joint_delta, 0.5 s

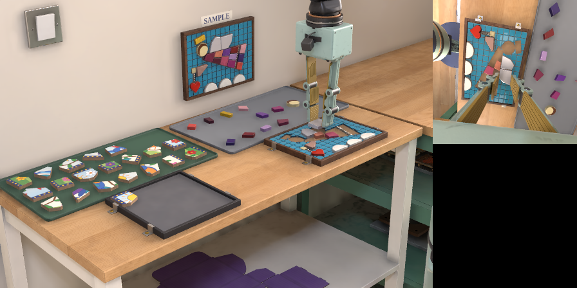R joints 8 21 130 1 28 -101, 568 -75 54, 0 1 -100, 100 5 0, 36. Torso joints 28. Camera -598 1236 723, 71 -58 -39, -64 -76 -2

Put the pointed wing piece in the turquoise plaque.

R499506501495493510496
